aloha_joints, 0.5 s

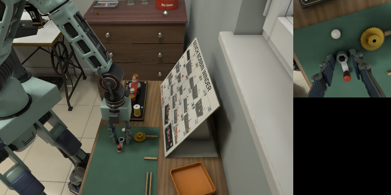R joints -28 31 -7 122 0 27 89, 410 133 827, 2 -6 -100, 92 39 0, 36. Torso joints 334. Base. Camera 766 -279 1512, -37 65 -67, 89 46 -4
[-0.490, 0.534, -0.126, 2.136, 0.000, 0.475, 1.550, 0.26, 0.334, 0.000, 0.000, 0.000]

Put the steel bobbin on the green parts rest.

[-0.564, 0.415, -0.129, 2.115, 0.002, 0.618, 1.613, 0.23, 0.334, 0.000, 0.000, 0.000]
